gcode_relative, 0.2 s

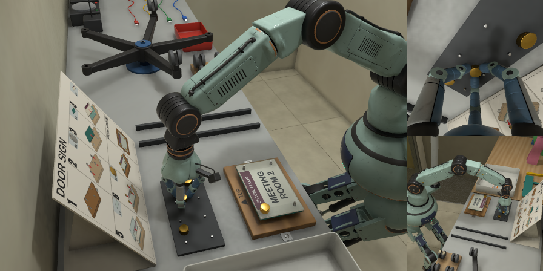R 487 372 24, -1 0 -100, 78 62 -1, 19, tips 0 -17 146, 16 9 146, -15 8 146. Base. Camera 330 965 724, 14 -76 -64, -98 -18 1

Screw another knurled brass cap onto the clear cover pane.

G91 G1 X0.0 Y0.0 Z14.0 A0.0 B0.0 C0.0 S2.8
M100 (thumb) 0.0 2.2 -1.1
M100 (index) -3.3 -2.1 -1.9
M100 (middle) 3.3 -2.2 -1.9
